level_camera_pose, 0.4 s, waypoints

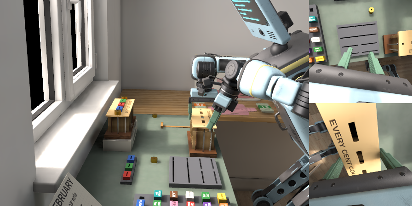R 218 501 1530, -1 100 1, -100 -1 5, 95. L 212 430 1242, -35 93 13, 38 2 93, 44. Base. Camera 634, 1 28 96, 100 -2 0
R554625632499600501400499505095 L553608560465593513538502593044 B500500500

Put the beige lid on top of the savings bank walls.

R554629632499600500400499505085
